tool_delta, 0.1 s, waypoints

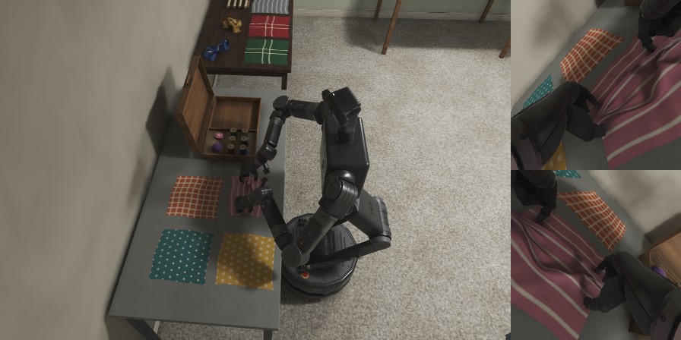R -62 1521 1140, 0 100 0, -99 0 -11, 37, tips 14 10 124, 15 82 125, 7 44 74, -10 40 66, -21 39 60. L -82 1521 955, 0 100 0, 96 0 -27, 28, tips 15 -16 124, 15 -75 125, 6 -43 73, -10 -40 65, -21 -39 59. Base. Camera 2336, -1 78 62, 100 2 0

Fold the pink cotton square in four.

R499499504499500500463t503535493i504466492m500500497r500500497l500500497 L500501505500499500472t501490498i501510498m500500498r500500498l500500499 B500499500
